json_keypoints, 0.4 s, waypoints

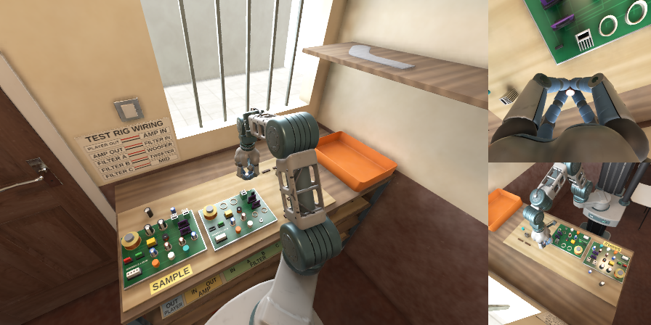R 575 -180 86, 1 0 -100, 92 38 0, 11, tips 0 -13 156, 14 0 157, 0 18 157, -16 0 157. Base. Camera 17 124 714, 67 -35 -66, -46 -89 0
{"arm": {"points": [574.7, -179.1, 206.3, 561.0, -185.5, 86.2, 589.7, -173.6, 86.3], "thumb": [0.0, -12.6, 156.2], "index": [13.6, 0.0, 156.7], "middle": [0.0, 17.5, 157.0], "ring": [-16.0, 0.0, 156.7]}, "base": [0.0, 0.0, 0.000]}

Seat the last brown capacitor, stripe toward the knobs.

{"arm": {"points": [460.3, -143.4, 257.8, 451.1, -147.1, 137.8, 470.1, -139.9, 137.9], "thumb": [0.0, 9.2, 141.6], "index": [-19.3, 0.0, 132.8], "middle": [0.0, -16.6, 132.7], "ring": [16.9, 0.0, 132.8]}}
